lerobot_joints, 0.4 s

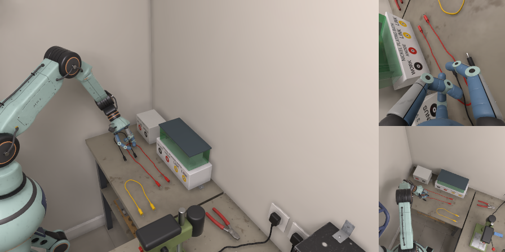R joints -29 50 94 -59 57 -36, 506 100 81, 24 -64 -73, -25 68 -69, 26, tips 0 29 102, 15 9 146, -15 9 146. Torso joints 280. Camera 50 -990 1047, 48 66 -58, 83 -55 6
{"j1.pos": -28.5, "j2.pos": 49.5, "j3.pos": 93.6, "j4.pos": -59.4, "j5.pos": 57.3, "j6.pos": -35.8, "grip.pos": 18, "thumb_x.pos": 0.0, "thumb_y.pos": 28.9, "thumb_z.pos": 101.9, "index_x.pos": 14.6, "index_y.pos": 8.6, "index_z.pos": 146.3, "middle_x.pos": -14.7, "middle_y.pos": 8.6, "middle_z.pos": 146.3, "t1.pos": 280.3}

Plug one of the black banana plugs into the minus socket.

{"j1.pos": -28.7, "j2.pos": 50.5, "j3.pos": 92.2, "j4.pos": -58.8, "j5.pos": 57.8, "j6.pos": -36.0, "grip.pos": 18, "thumb_x.pos": 0.0, "thumb_y.pos": 28.7, "thumb_z.pos": 101.7, "index_x.pos": 14.8, "index_y.pos": 9.1, "index_z.pos": 147.0, "middle_x.pos": -14.8, "middle_y.pos": 9.1, "middle_z.pos": 147.0, "t1.pos": 280.3}
